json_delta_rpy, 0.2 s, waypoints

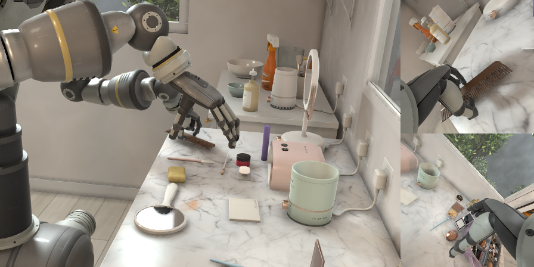R 596 -333 265, 0 0 -100, 100 0 0, 81, tips 13 -10 103, 18 89 104, 3 90 105, -11 90 102, -24 88 86. L 499 304 19, 0 0 -100, -52 -85 0, 23, tips 13 -15 91, 14 -62 92, 5 -38 53, -8 -36 47, -18 -35 43. Camera 663 -1087 545, -9 94 -34, 99 11 5

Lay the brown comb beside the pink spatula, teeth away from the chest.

{"right": {"position": {"x": -0.2, "y": 0.1, "z": -0.1}}, "left": {"position": {"x": 3.8, "y": -9.7, "z": 0.0}, "rotation": {"roll": 0.0, "pitch": 0.0, "yaw": 9.0}, "grip": 0.09, "thumb": {"thumb_x": 0.2, "thumb_y": -8.0, "thumb_z": -2.2}, "index": {"index_x": 1.0, "index_y": 7.9, "index_z": -2.4}, "middle": {"middle_x": 0.0, "middle_y": 0.0, "middle_z": -0.1}, "ring": {"ring_x": -0.1, "ring_y": -0.1, "ring_z": -0.4}, "little": {"little_x": 0.3, "little_y": 0.0, "little_z": 0.1}}}
